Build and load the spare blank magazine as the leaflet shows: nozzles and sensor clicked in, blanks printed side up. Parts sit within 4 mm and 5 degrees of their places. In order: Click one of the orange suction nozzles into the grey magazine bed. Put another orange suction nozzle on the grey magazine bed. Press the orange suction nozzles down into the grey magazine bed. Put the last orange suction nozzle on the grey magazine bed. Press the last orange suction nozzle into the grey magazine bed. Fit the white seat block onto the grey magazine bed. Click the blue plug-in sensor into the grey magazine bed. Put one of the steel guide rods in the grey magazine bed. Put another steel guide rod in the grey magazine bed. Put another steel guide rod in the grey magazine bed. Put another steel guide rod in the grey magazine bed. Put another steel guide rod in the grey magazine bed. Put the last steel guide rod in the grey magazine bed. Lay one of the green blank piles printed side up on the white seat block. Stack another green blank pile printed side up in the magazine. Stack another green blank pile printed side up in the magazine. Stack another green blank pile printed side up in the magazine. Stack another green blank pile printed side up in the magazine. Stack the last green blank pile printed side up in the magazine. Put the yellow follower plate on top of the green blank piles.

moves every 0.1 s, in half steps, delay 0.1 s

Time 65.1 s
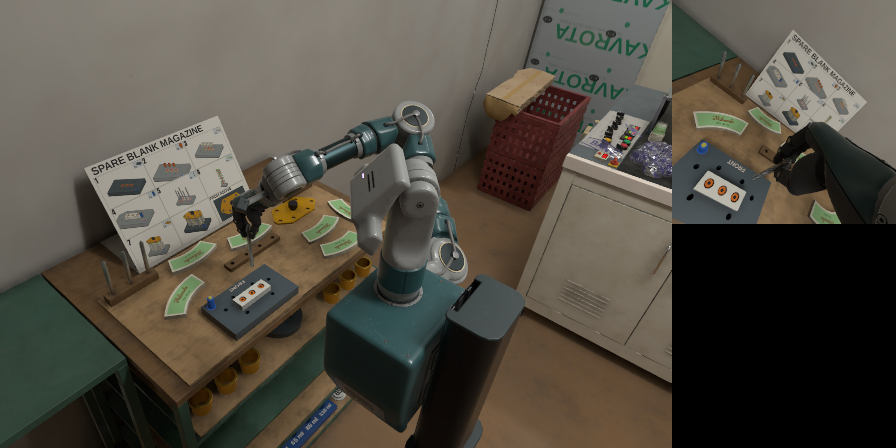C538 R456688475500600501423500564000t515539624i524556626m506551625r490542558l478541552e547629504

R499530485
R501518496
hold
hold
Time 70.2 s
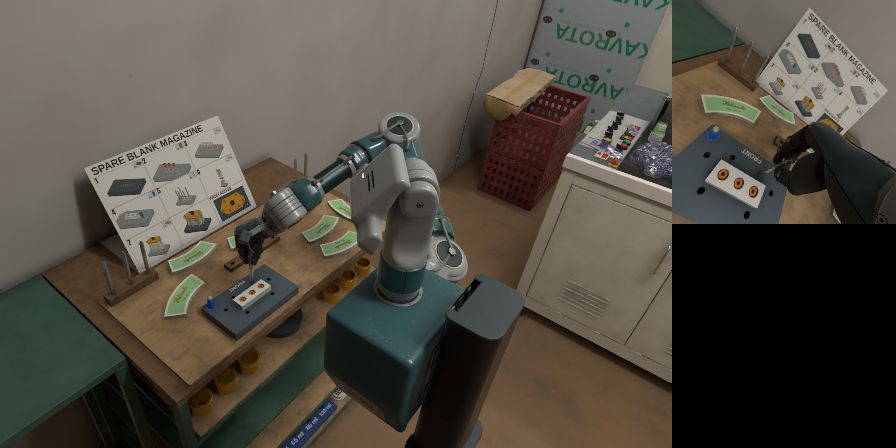C538 R457706474500600500423500564000t515539624i524555625m506552625r490542558l478541552e542637507

hold
Rt501503499i499497499
R500496498t500501500i500499500
Rt500499500i500501500m500501500
R500494498t500498500i500502500m500502500
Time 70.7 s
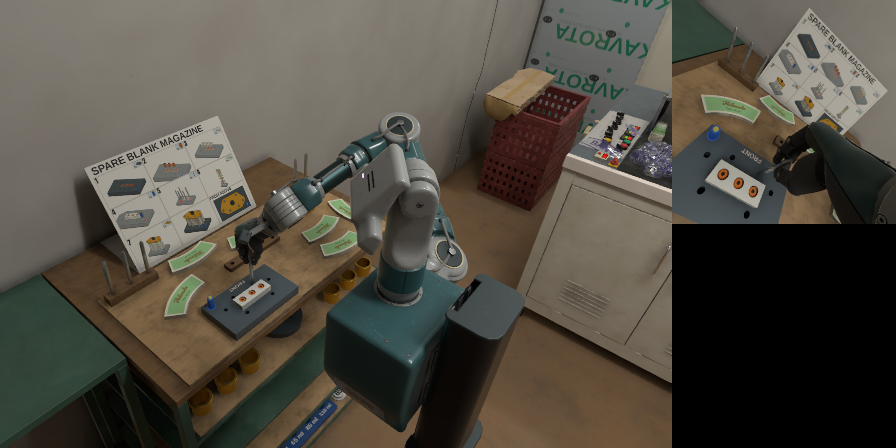C538 R457706474500600500423500564000t515538624i525556626m506552625r490542558l478541552e542637507

R501474496t500498500m500503500
R502450502t500501500i499499500m500501500
R506432526t500496500i500504500m500505500
R512426556t500492500i500507500m500510500r500500503l500499502
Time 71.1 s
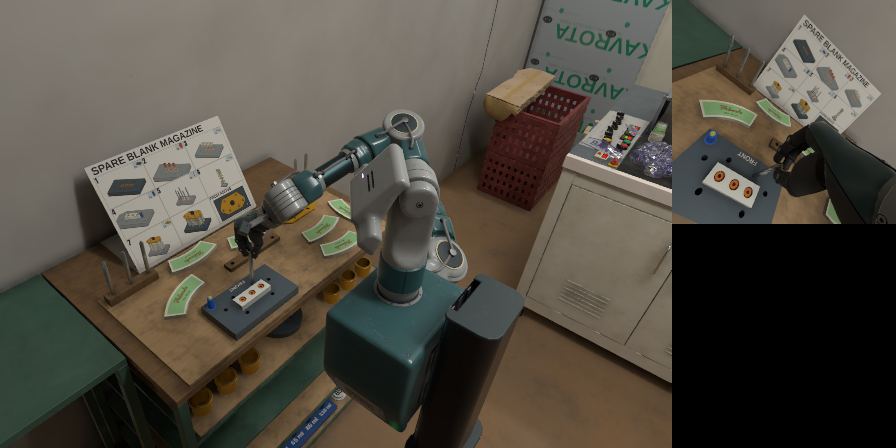C538 R457699475500600500423500564004t515537624i524557626m506554625r490542558l478541552e543635506

R518440592i500507500r500500504e577502505
R523460616i499504500m500506500r500499503l501497503e581516506
R524478629r500500502l501498503e572530508
R524484630r500500502l501499503e562530506
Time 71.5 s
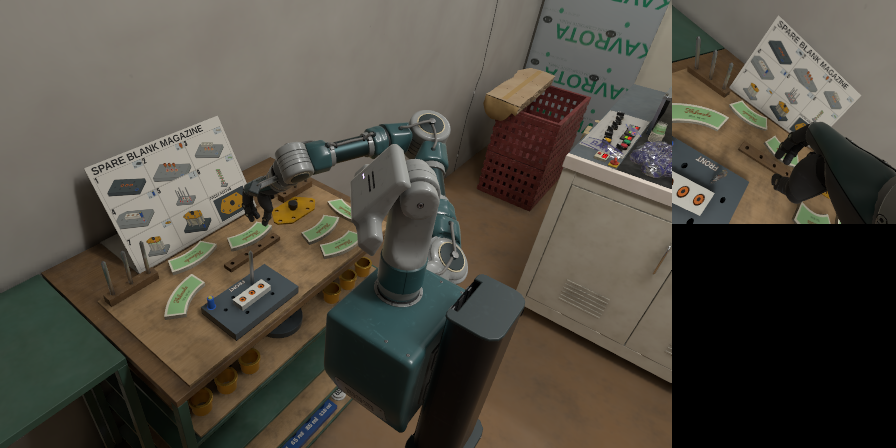C538 R461688496500600500423500564020t515529624i524564626m506564625r490541561l479539555e558636507

R524490630r500500502e551526503
R524492629r500500502l500500502
R524496630r500500502
R524496630
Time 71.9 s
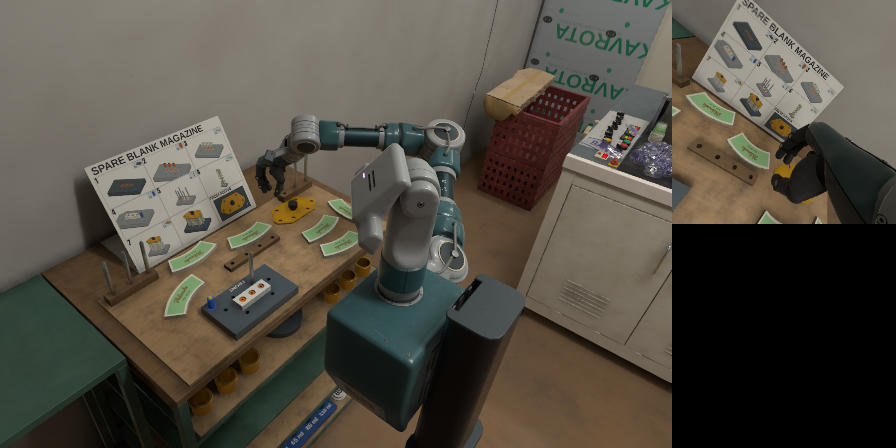C538 R465686524500600500423500564021t515529624i524565626m506565625r490541564l479538558e568641508

R524500630r500499501l500501501
R524502630r500499501e491510504
R524504630e478508505
R524504629502500502500e468512507
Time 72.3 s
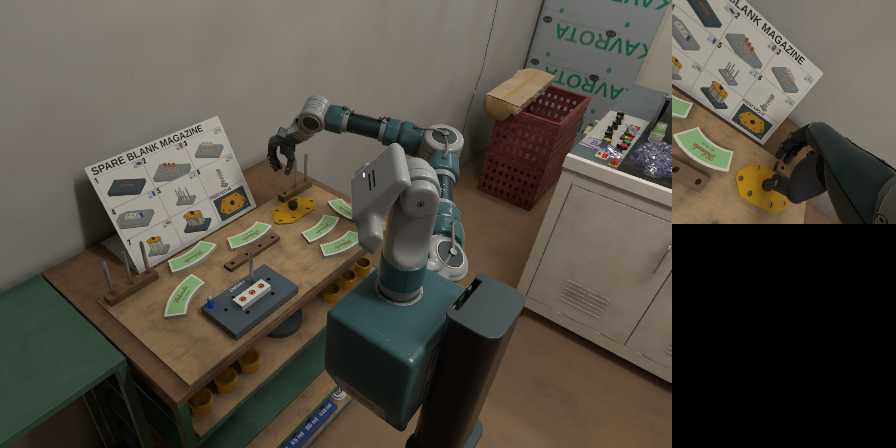C538 R470686553500600500423500564021t515529624i524565626m506565625r490541565l478539559e568645509

R523510624e455518508
R521514615e438518511
R517518596e435518508
R512520574
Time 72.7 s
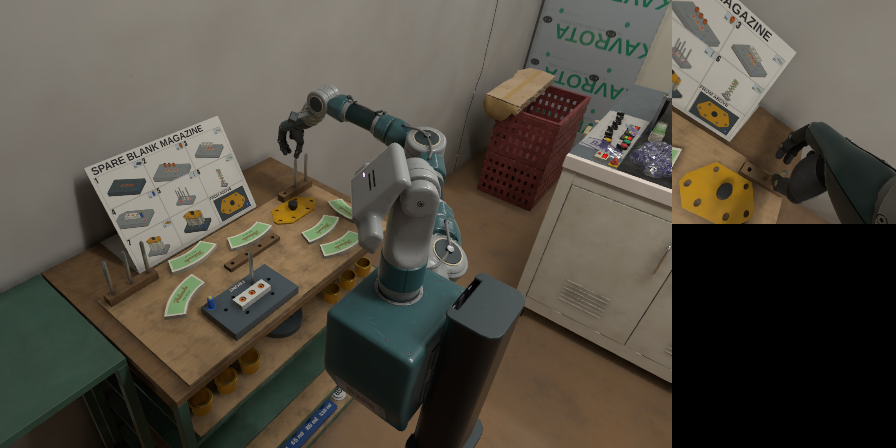C538 R475689579499600499423500564021t515529624i524565626m506565625r490541566l478539559e559648510

R507522543
R505524515
R504516501
hold
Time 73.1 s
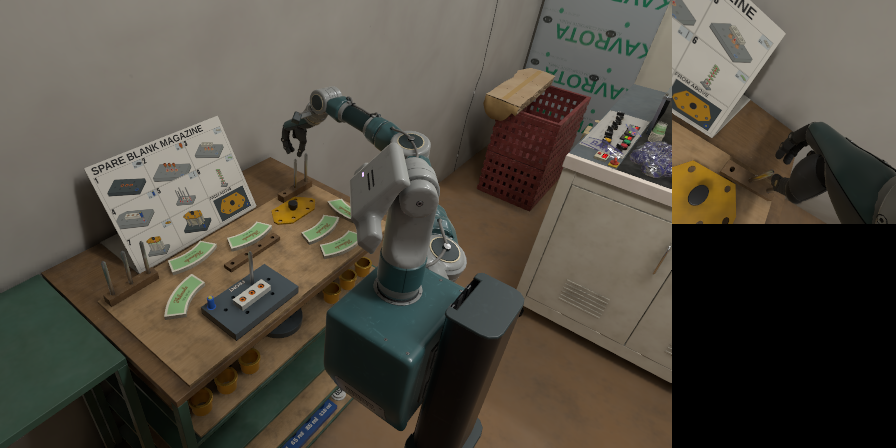C538 R476694587499600500423499564021t515529624i524565626m506565625r490541566l478539559e551651511

hold
R499498496
hold
hold
hold
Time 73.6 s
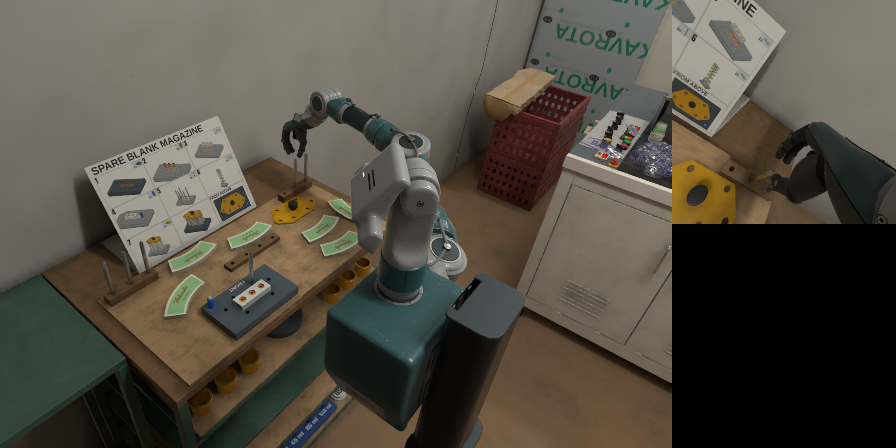C538 R476694588499600500423499564021t515529624i524565626m506565625r490541566l478539559e551651511

hold
hold
R501498494
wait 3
R501512494500500498500
R503526495
R503536497
R503538497500500500500t500503500i500496500m500497500
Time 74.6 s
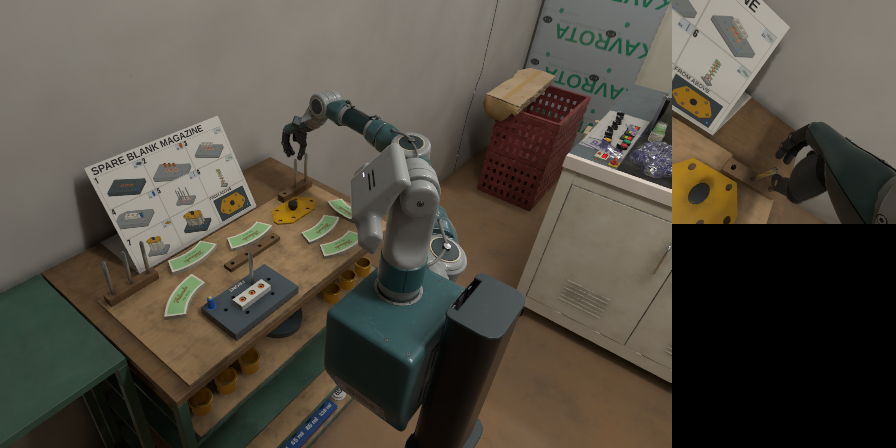C538 R476697587500600500423500564021t515529624i524565626m506565625r490541566l478539559e551653511

R501538494t500505500i500494500m500495500
R501530494i500494500
R501516496t500504500i500494500m500495500
Rt500504500i500494500m500495500
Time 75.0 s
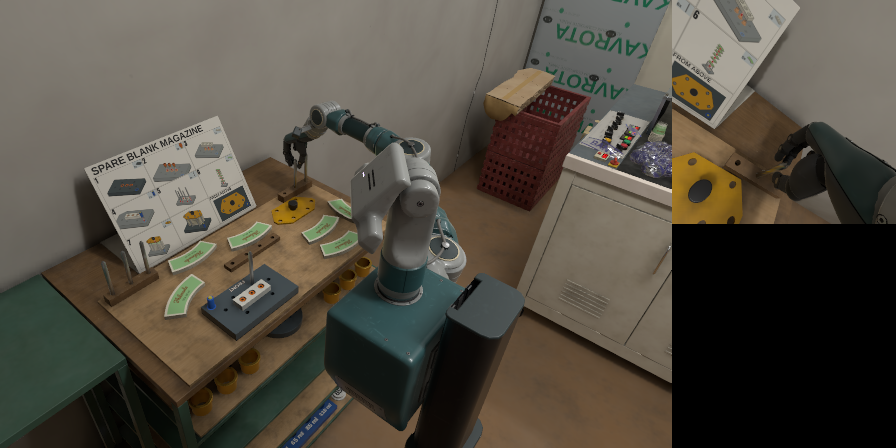C538 R476705587500600500423500564012t515533624i524559626m506560625r490541566l478539559e552656512

Rt500504500i500494499m500495500
Rt500504500i500494499m500495500
Rt500499500i500499500m500495500
Rt501503499i499499499m500499499
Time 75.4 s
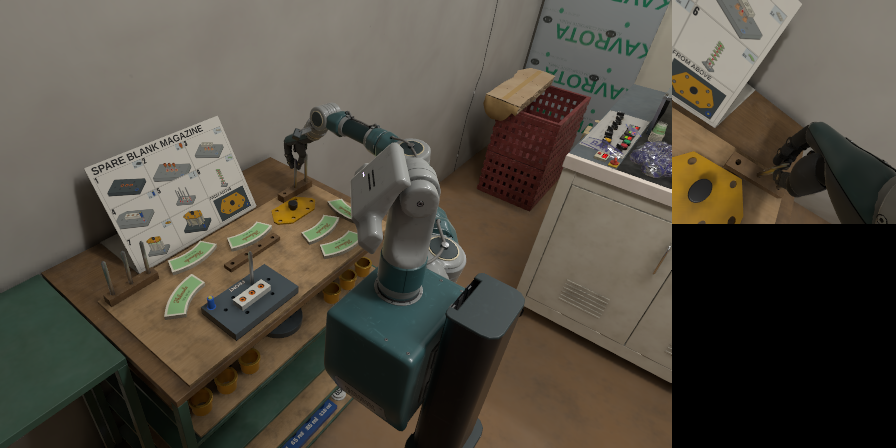C538 R476706587500600500423500564003t515536625i524553626m506555626r490541566l478539559e552656512

Rt501508497i499497498m500498498r500500498l501500498
Ri499497499m500500499r500500497
R499494494t500507498m500498499l501500497
R499476494i499496499r500500497
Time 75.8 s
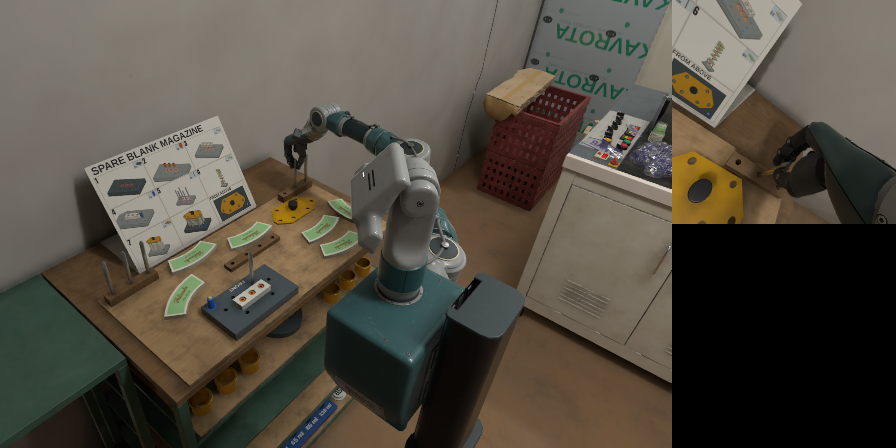C538 R476706587500600500423500564002t515537624i524553625m507554625r490541564l479539558e552656512

R501454494r500500497l500500498
R501430488500502500500l500500498e492470498
R500418473500504498500t501506498m499497498r500501497l500501498e506458493
R497434440500510498500l501501498
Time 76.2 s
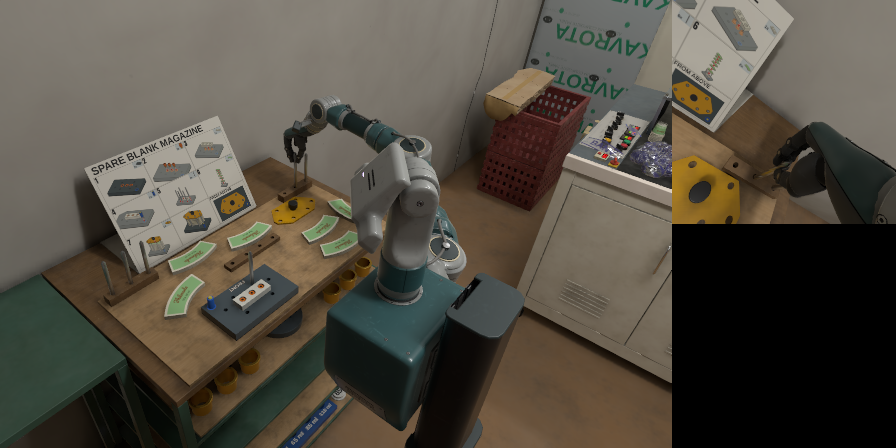C538 R476698587500600500423500564001t514537624i524553626m507555625r490540561l479539555e552653511

R498462409500516500500
R500480389500520500500r500501498l500501499
R502486375500524500500
R502490363500524500500
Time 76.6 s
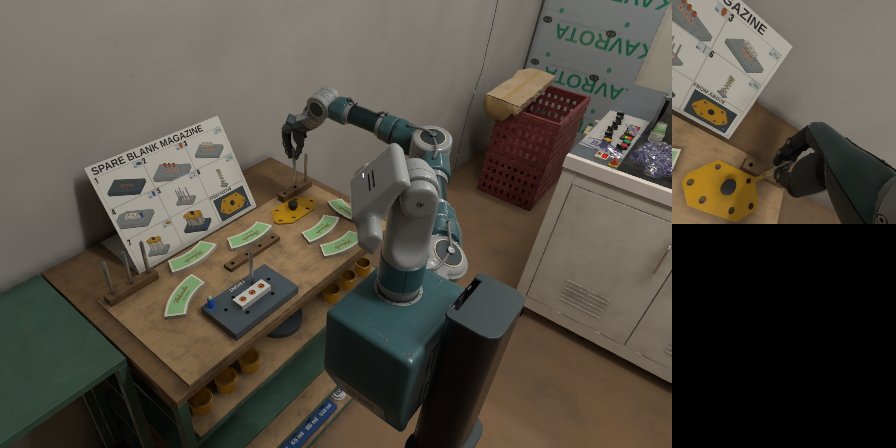C538 R476688571500600500430500572001t515537624i524553626m506554624r490541558l479540553e564646510

R503494359498526500500e541488489
R505494360498526500500e527482490
R505496360498526500500
R503498359498526500500
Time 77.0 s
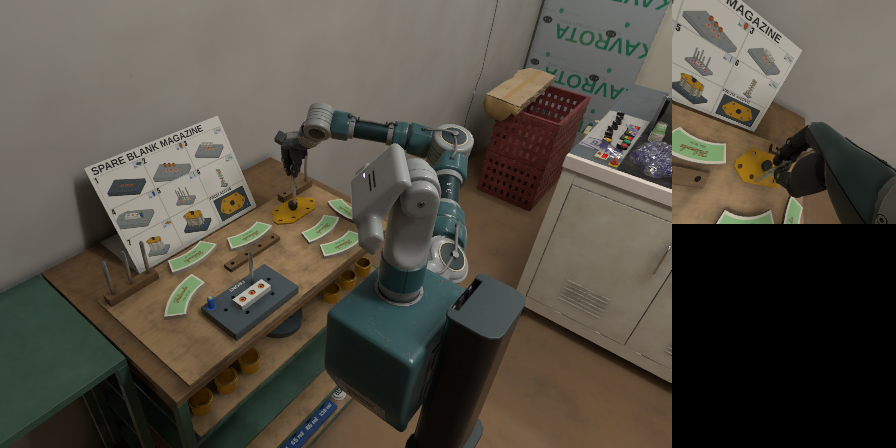C538 R477687543500600501444499583001t515537624i524553626m506554624r490542557l478541553e574643507

R501500359498526500500
R497502360498524498500e461470499
R493504359498524498500e442454495
R487506360498526498500
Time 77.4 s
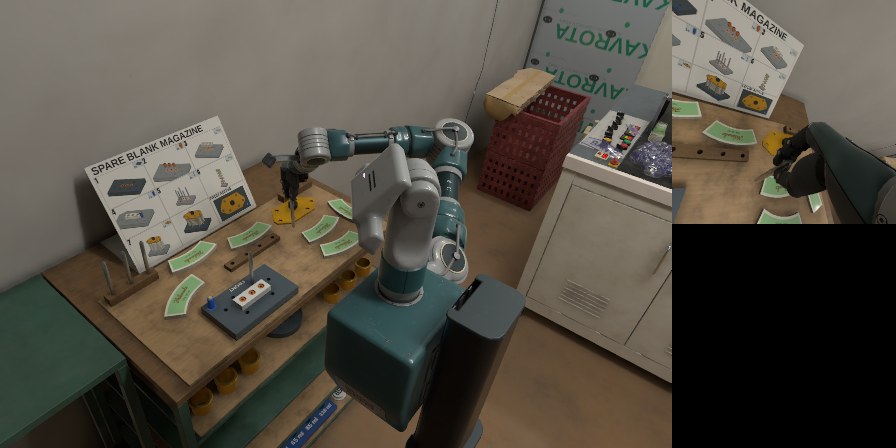C538 R478687514499600500460499592001t515537624i524553626m506554624r490542557l478541553e571639507

R482508361498526498500
R475510365498524498500
R470514372498524500500e374454467
R468520386498522500500
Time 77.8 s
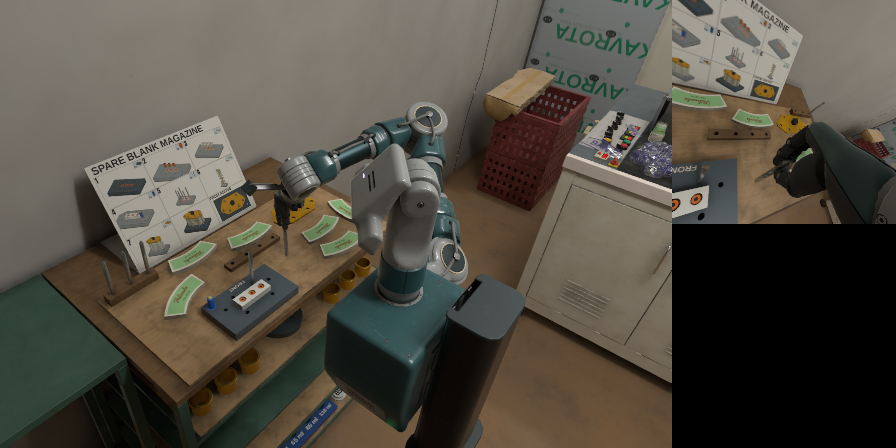C538 R475689486500600501478499597001t515537624i524553626m506554624r490542557l478541553e551628504

R471528409498516498500i499495498m500498500l500500499
R479532440498510498500
R490534471
R500528492
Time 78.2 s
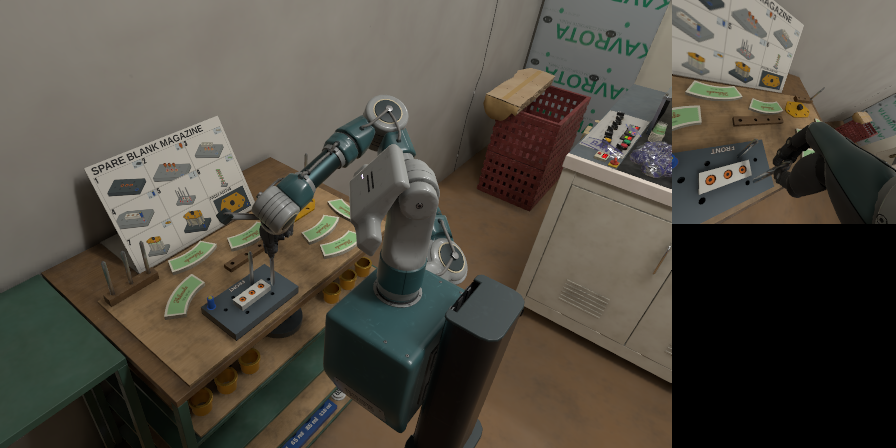C538 R469694467501600500490500599001t515537624i524552625m506554625r490542557l478541552e529624497

hold
R501502496
hold
hold
